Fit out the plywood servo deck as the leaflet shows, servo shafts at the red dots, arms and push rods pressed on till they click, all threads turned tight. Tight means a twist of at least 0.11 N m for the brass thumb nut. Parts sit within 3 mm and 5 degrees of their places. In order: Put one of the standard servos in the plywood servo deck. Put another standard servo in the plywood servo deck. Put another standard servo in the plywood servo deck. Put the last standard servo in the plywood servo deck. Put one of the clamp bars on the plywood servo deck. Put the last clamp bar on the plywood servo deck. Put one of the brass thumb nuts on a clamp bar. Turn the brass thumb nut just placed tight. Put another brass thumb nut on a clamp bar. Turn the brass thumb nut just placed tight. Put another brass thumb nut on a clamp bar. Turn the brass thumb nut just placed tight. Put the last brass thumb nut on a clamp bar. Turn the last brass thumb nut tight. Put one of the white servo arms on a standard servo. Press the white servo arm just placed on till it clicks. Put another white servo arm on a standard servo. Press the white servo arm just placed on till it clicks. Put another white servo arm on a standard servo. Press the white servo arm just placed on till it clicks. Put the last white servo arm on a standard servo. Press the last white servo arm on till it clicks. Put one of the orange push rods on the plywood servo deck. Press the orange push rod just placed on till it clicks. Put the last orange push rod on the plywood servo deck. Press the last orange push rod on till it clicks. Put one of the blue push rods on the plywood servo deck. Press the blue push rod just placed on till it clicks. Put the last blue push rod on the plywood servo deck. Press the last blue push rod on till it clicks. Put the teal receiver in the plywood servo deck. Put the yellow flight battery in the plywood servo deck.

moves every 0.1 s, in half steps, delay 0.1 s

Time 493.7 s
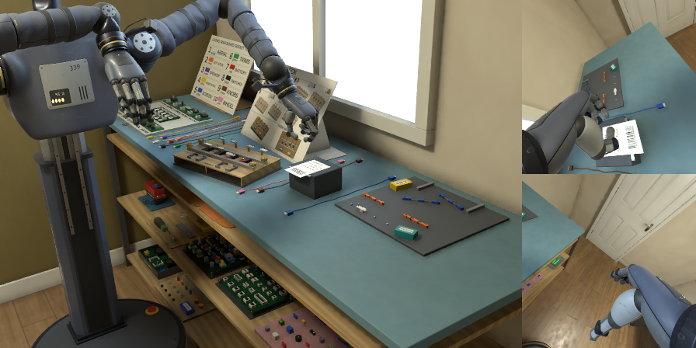C523 R432590566500600499553500415096t515488623i521606624m504606625r487607622l472604602e355542537 L528639639499600499420499559009t517471606i518436608m507456574r490460566l479461560e476552716

L573472422501438498500
L558478435503448499500
L539484456502462501500
L521490473500476500500
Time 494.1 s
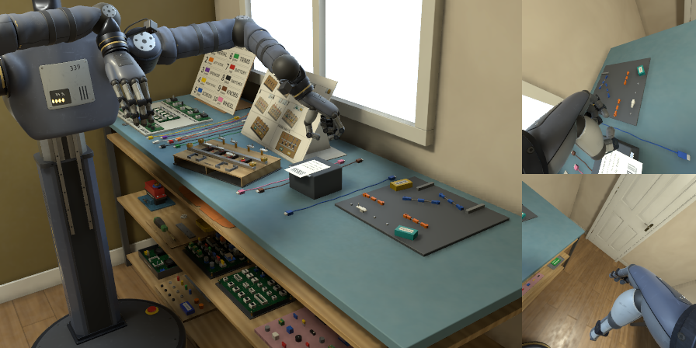C523 R432590566500600499553500415096t515488623i521606624m504606625r487607622l472604602e355542537 L543633623499600499402500520009t517471606i518436608m507456574r490460566l479461560e489574704

L509494489
L502498497501498498500
hold
hold
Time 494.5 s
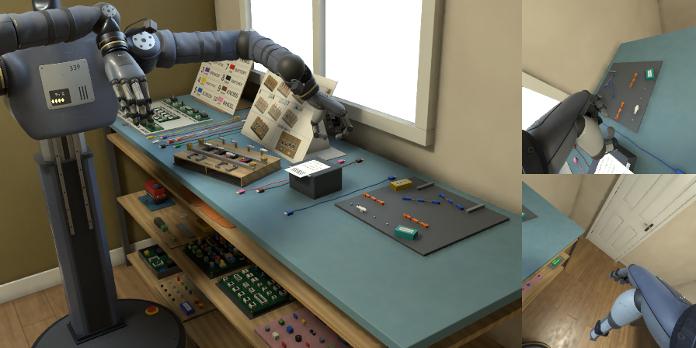C523 R432590566500600499553500415096t515488623i521606624m504606625r487607622l472604602e355542537 L546632620500600499400500509009t517471606i518436608m507456574r490460566l479461560e491580698

hold
hold
B506500500
B520500500
B534500500
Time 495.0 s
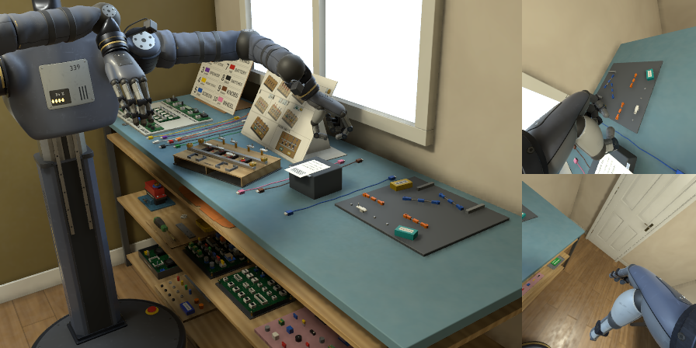C523 R432590566500600499553499415096t515488623i521606624m504606625r487607622l472604602e356542536 L546632620500600499400500510009t517471606i518436608m507456574r490460566l479461560e492580698

B541500501
B539500501
B527500501
hold
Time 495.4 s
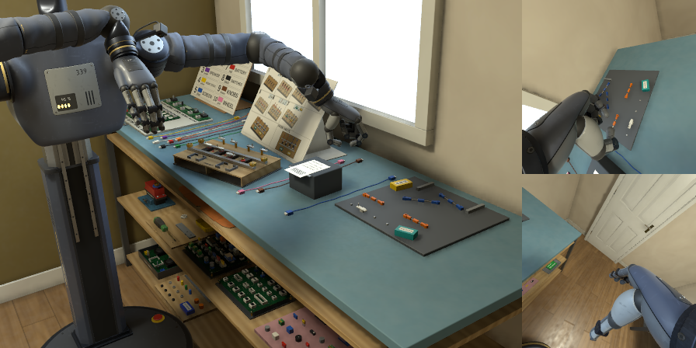C523 R441590551499600500553500415096t515488623i521606624m504606625r487607622l472604602e364542523 L555633605499600500400499510009t517471606i518436608m507456574r490460566l479461560e500580684

hold
hold
hold
L502504492
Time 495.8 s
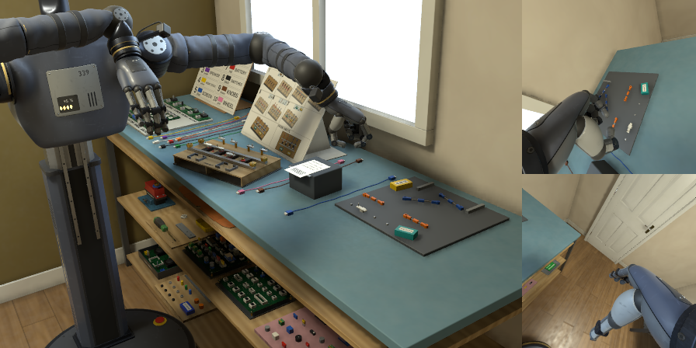C523 R442590550500600500553500415096t515488623i521606624m504606625r487607622l472604602e365542521 L556632604500600500400500509009t517471606i518436608m507456574r490460566l479461560e501580683

hold
hold
hold
hold
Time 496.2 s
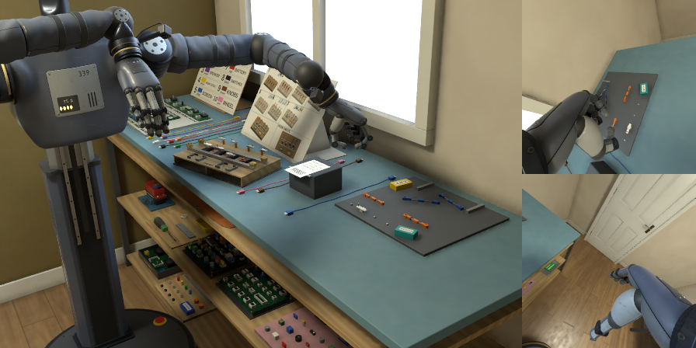C523 R443590549499600500553500415096t515488623i521606624m504606625r487607622l472604602e365542521 L556633603499600500400499510009t517471606i518436608m507456574r490460566l479461560e501580682

hold
L507512500500494500500
L513526501500486500500
L519546507500474500500
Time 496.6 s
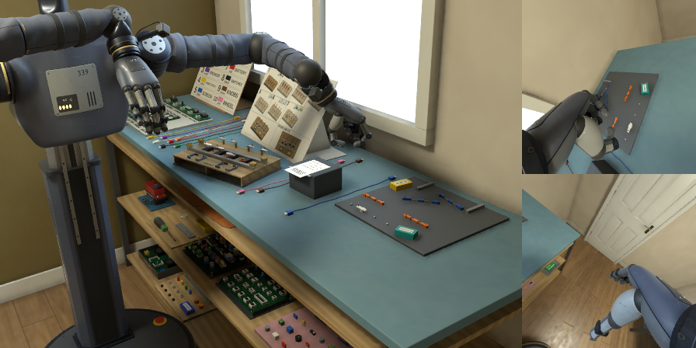C523 R442590550500600499553500415096t515488623i521606624m504606625r487607622l472604602e365542521 L556632604500600499400500509009t517471606i518436608m507456574r490460566l479461560e501581682

L523566512500460500500
L528588512502448501500
L529602510503442499500
L525604508501446498500
